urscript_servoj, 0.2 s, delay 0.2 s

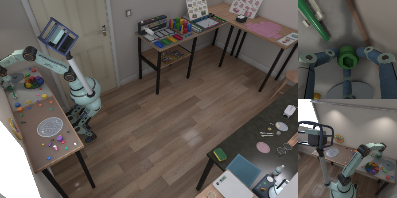R joints 33 31 76 11 58 22, 503 -306 30, 10 0 -99, 51 -86 5, 39, tips 0 -26 147, 24 14 146, -25 14 147. Torso joints 152. Base. Camera 294 1712 1411, -42 -56 -71, -80 59 1
servoj([0.5681, 0.5464, 1.3341, 0.1882, 1.0145, 0.3878])
rq_move(184)
set_thumb([0.000, -0.026, 0.147])
set_index([0.024, 0.014, 0.146])
set_middle([-0.025, 0.014, 0.147])
set_torso([0.152])
set_base([0.000, 0.000, 0.0000])

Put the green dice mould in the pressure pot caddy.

servoj([0.5883, 0.4061, 1.4360, 0.1961, 1.0660, 0.1878])
rq_move(211)
set_thumb([0.000, -0.022, 0.145])
set_index([0.019, 0.011, 0.144])
set_middle([-0.021, 0.011, 0.145])
set_base([0.000, 0.000, -0.0001])
